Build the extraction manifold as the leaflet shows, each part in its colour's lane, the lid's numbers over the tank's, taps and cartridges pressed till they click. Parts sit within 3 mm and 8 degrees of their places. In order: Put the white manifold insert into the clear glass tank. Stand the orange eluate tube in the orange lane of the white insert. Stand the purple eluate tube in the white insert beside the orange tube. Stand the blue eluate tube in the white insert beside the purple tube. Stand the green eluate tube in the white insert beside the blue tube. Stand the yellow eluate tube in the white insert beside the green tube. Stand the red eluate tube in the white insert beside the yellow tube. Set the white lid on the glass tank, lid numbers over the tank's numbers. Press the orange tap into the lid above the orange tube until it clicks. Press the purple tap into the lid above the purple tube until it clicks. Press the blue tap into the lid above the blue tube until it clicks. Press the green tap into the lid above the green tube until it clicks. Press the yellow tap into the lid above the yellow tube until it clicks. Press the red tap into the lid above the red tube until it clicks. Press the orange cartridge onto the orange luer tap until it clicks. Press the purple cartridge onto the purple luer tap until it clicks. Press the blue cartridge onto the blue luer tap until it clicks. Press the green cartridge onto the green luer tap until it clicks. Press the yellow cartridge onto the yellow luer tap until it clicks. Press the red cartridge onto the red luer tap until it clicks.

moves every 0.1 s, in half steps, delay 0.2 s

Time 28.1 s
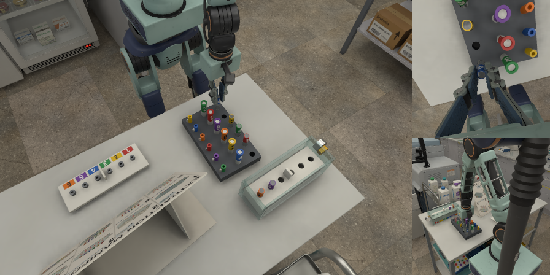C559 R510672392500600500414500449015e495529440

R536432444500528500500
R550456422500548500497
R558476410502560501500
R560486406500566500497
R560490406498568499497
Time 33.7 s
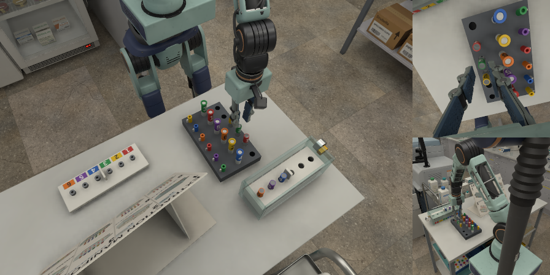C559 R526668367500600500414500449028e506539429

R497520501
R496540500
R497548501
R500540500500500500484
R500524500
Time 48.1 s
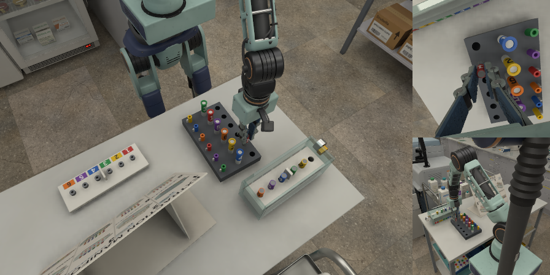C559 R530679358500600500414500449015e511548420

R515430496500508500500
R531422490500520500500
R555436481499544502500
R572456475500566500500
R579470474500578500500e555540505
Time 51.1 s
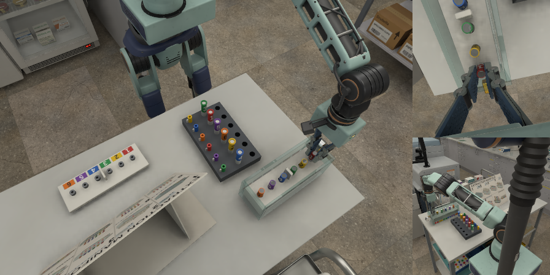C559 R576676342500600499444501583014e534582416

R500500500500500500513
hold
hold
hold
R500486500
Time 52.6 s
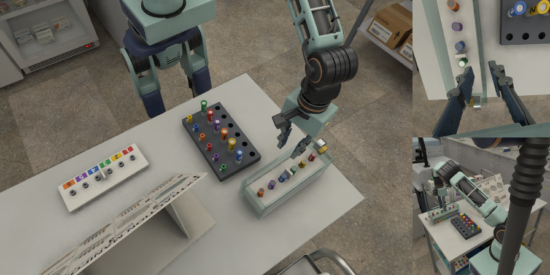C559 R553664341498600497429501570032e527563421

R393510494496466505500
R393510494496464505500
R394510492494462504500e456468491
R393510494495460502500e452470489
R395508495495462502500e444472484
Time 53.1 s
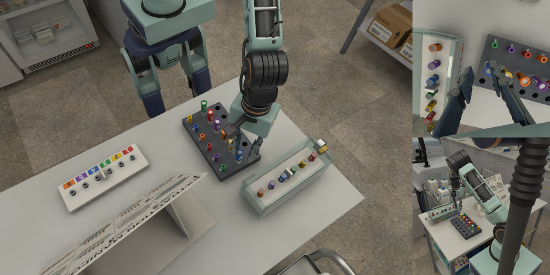C559 R523667339497600492410500544032e515552420

R391510493494462504500
R394510492495460502500
R394510492495460502500
R391508493493462501500
R393508494494462499500
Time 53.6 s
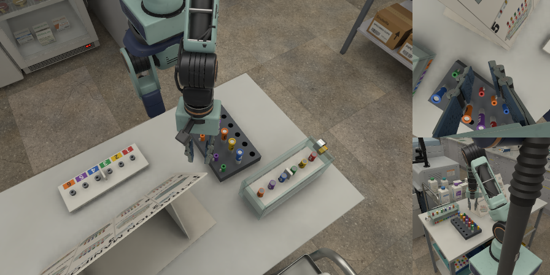C559 R490670337500599485400500504032e494543414

R394510492494462499500
R394510492494464499500
R393510494496466498500
R391510493496468498500
R391510493495470498500
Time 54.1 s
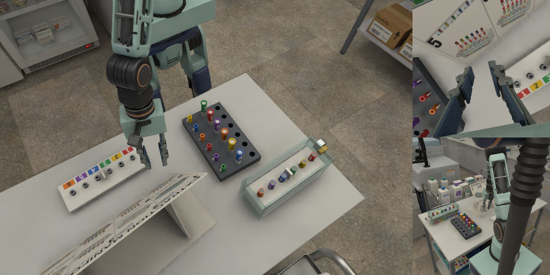C559 R463673335505598480404500473032e474541410

R395510495495472498500
R395510495496474498500
R410510495496478498500
R438512496498486499500
R466508498497494501500
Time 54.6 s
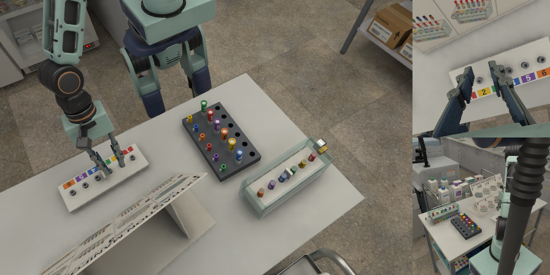C559 R431676334514597479416500445032e445547406

R487504499499498502500
hold
hold
R499520506
R500538511
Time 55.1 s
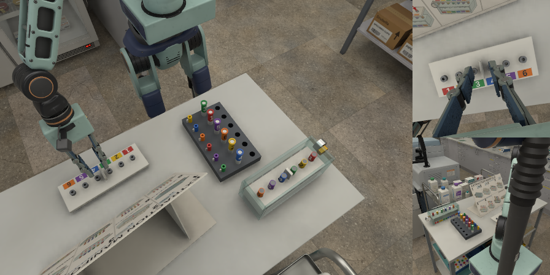C559 R425677333515597479419500441032e442549405

R499544508498502499500
R499538502
R500524500500500500500
hold
hold
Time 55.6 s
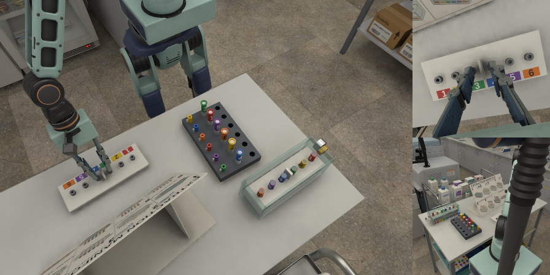C559 R425687335515596478419500442032e439553403

R500500500500500500468
hold
hold
hold
hold
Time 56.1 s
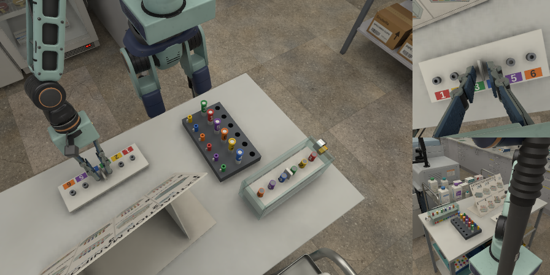C559 R425687335515597479419500442012e439553403

hold
hold
hold
R500494500
R501472503e517482510
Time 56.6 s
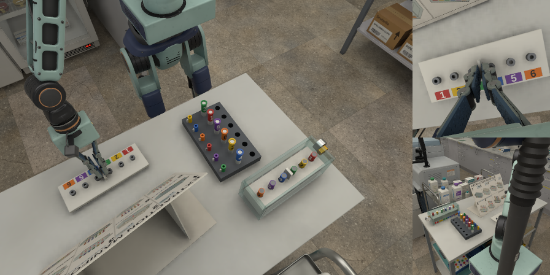C559 R425687335515597479419500442005e439553403

R508444506
R534426517
R558426532
R579442544
R589464551
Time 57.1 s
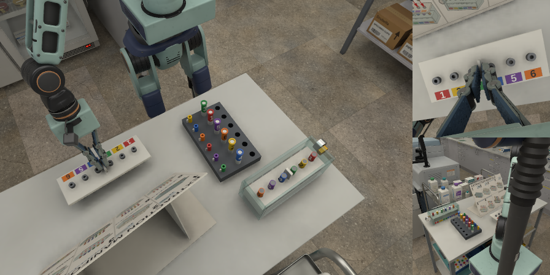C559 R429675338515596478419499442005e444546407

R594478553
R596478554
R595478556501502498500
R594478555
R594478553
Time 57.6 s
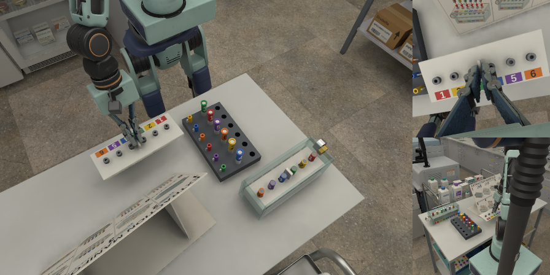C559 R455666352514596478418499442005e457533422

R598476550
R598476542
R601476530
R605476514
R606474499
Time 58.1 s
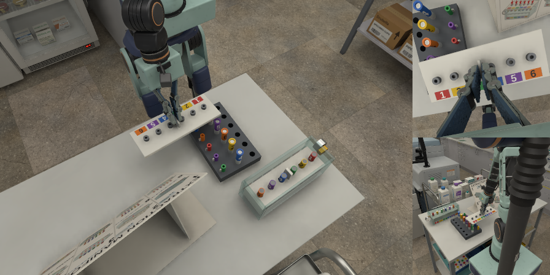C559 R481660365514596478418499443005e468526436

R603474480500502500500
R600476464
R598476452
R593476445
R590478442
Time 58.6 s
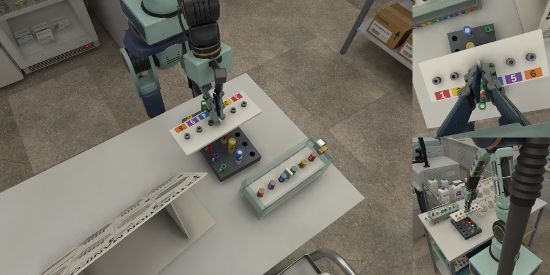C559 R513653358513597479418499443005e482527436

R591476440e552528466
R591476440
R592476441
R590480442498502499500
R588486441
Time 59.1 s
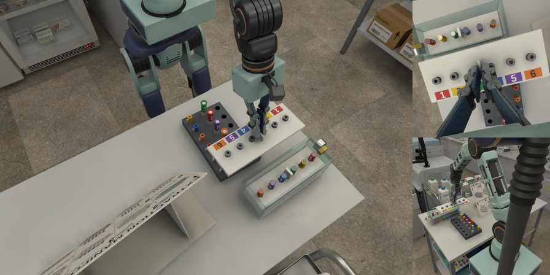C559 R538647342514597479417499444005e496536426

R575514450
R559542461
R534556478
R513552490
R501530498
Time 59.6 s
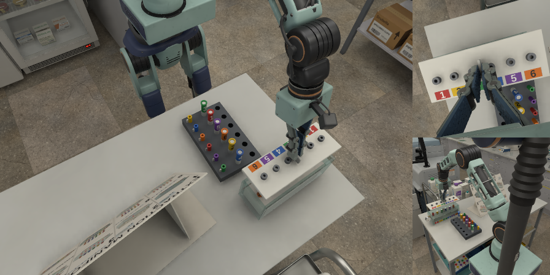C559 R555653330513597479417499444005e506548417

hold
hold
hold
R497508501499500497500
R495520502497498497500
R496522500
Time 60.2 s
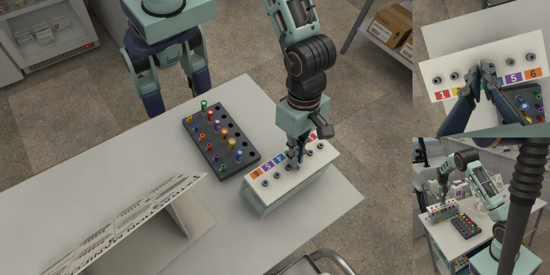C559 R556659330514597478417500444005e508551414

R498516499
R500510500
hold
hold
R499500502500500500520
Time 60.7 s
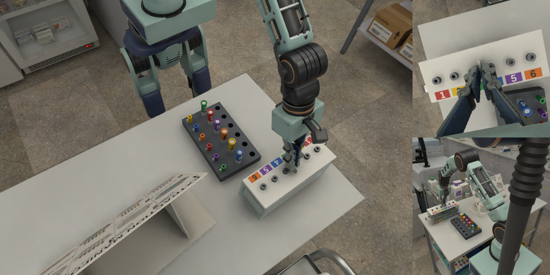C559 R555663330515596477417500444005e508552413

hold
hold
hold
hold
hold
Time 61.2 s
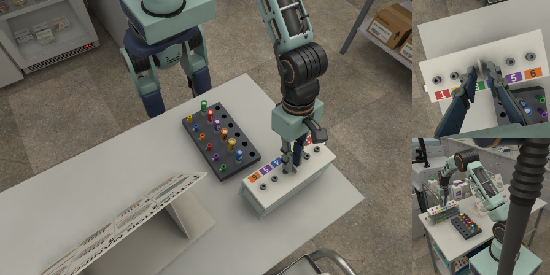C559 R555663330515596477417500444026e508552413

R497490501
R489470506
R468468518502502501500
R439488534507502503500
R417506544510502507500
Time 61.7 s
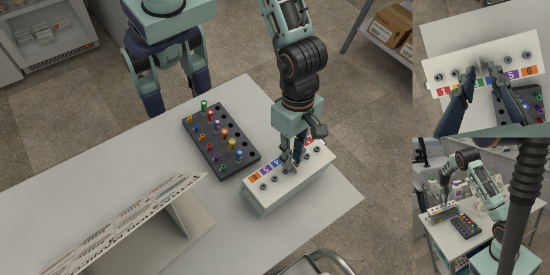C559 R554659331515596477417500444026e507550414

R405514551512502508500
R401516554514504508500
R400516556514504508500
R400516556515504511500
R401516554515504511500
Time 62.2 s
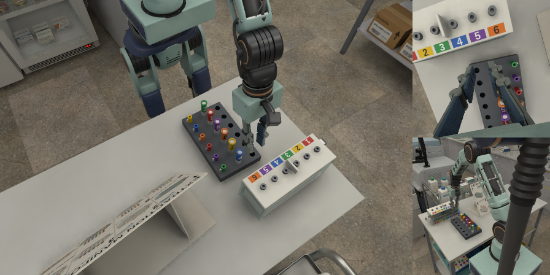C559 R530661344509599486416501446026e497541419

R402516553514504508500
R402516553512504508500
R420518545510502507500
R450520528
R476518514
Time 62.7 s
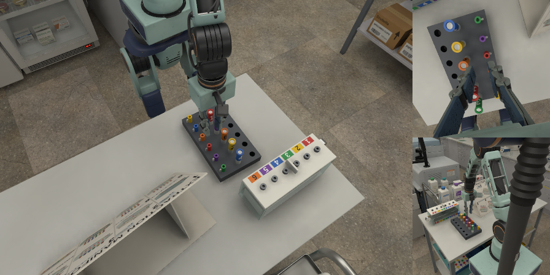C559 R501666360502600498414500449026e487534423

R491510505
R499502502502500501500
hold
hold
R500526500
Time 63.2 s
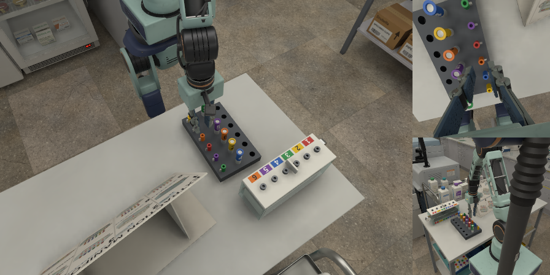C559 R498669362501600500414501449026e486535422

R500554500
R501564498501500503500
R501554498499500502474
R500532500
R499510502
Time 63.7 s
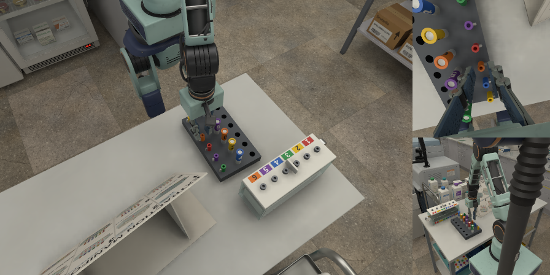C559 R498681362500600500414500449025e489541415

hold
R500500500
hold
R500496500
R501476498
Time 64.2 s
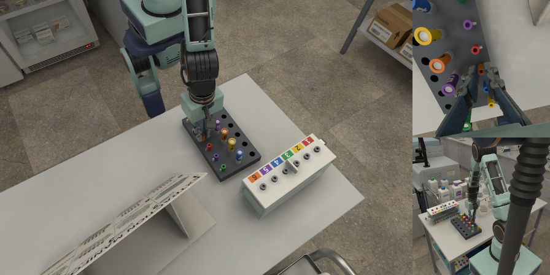C559 R498682362500600500414500449013e489541414

R504452495500504500500
R519440478502516501500
R534440458502530501500
R549452441500548500500
R560464430500562500500
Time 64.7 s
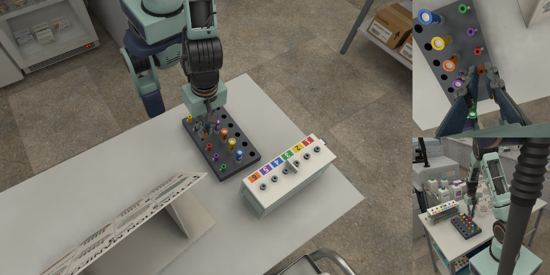C559 R501671359500600500410500457013e489538418

R563472427500570500500e555540481
R561474427498576499500
R561472428497578501500
R559472428497578501500
R561472427498576499500
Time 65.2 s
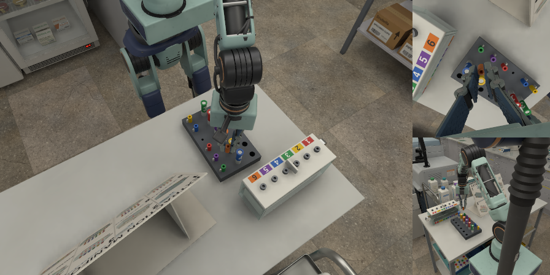C559 R518661338499600501403499526013e503549413

R561472427498572499500
R560472426498566499500
R552478433498554499500
R536492453496534498500
R518504475496516498500
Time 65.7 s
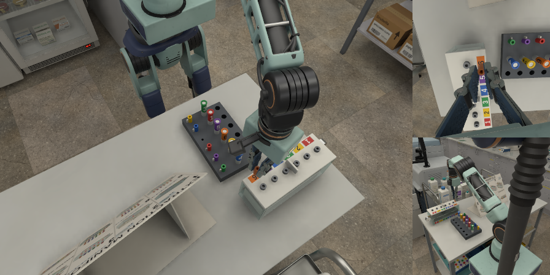C559 R534654318499600501438498579013e511569401

R507504490
hold
R501500498
hold
hold
hold
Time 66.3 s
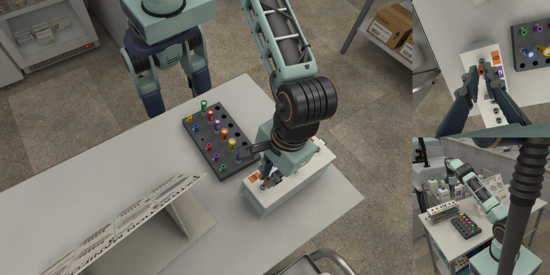C559 R537654315500600500444500583013e511574399

hold
R497514501501500498500
R495526502502500496500
R496526500
R500520500
R499528502502500501500
R498538504504500502500
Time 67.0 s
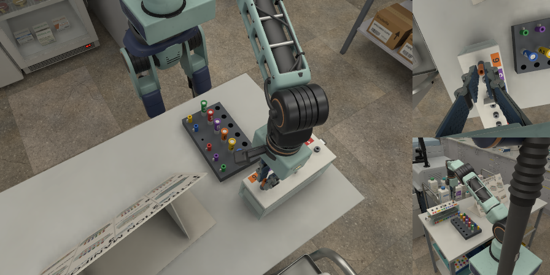C559 R536659315501600500444500583013e511575398

R498550504
R498564504505500502500
R498566504507500503500
hold
R498562505
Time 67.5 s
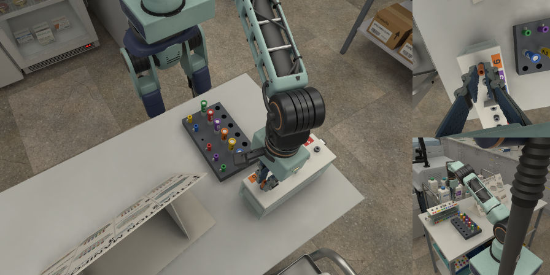C559 R536660315501600500443501582013e511576397

hold
hold
R498546504505500502500
R499530502504500502500
R499516502502500501500
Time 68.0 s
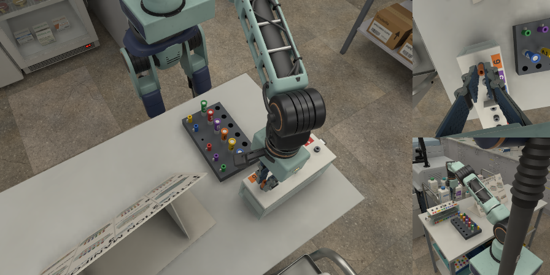C559 R536660315501600500443500582013e511577397

R500504500500500500513
R500502500
hold
R499502502
R499498502
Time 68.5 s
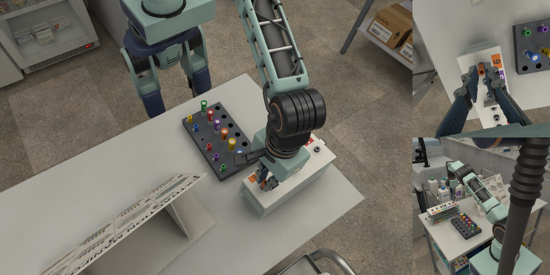C559 R536660315501600501443500582023e511575398

R496482505
R489468510500496500500
R476476524500474500500
R464494536500450500500
R458510545500432500500
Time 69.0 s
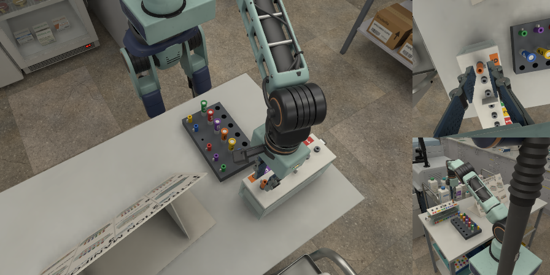C559 R534656317501600501440500580026e510569401

R454518549499424502500
R454522549499422502500
R457520547500420500500
R455520546500420500500e471460520
R453520547500420500500
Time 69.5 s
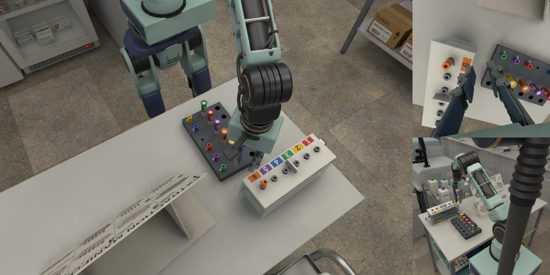C559 R523660330500600500403500526026e503553409

R453522551500422500500
R451524550502428501500
R463524538502450501500
R477524522500472500500
R489516510
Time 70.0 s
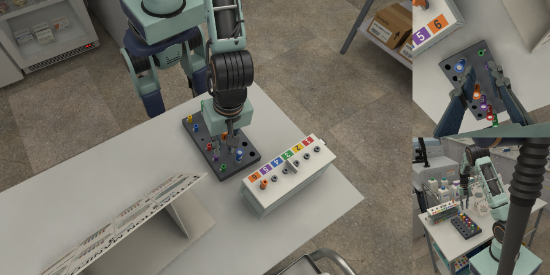C559 R510666343501600500410501457026e494544413

hold
R500500500502500501500
hold
hold
R500528500
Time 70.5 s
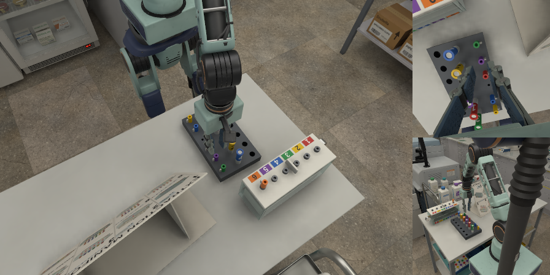C559 R508668345501600500414501449026e493544413

R502556501499500502500
R502566501
R502556501498500499474
R497532501498500499500
R497512501
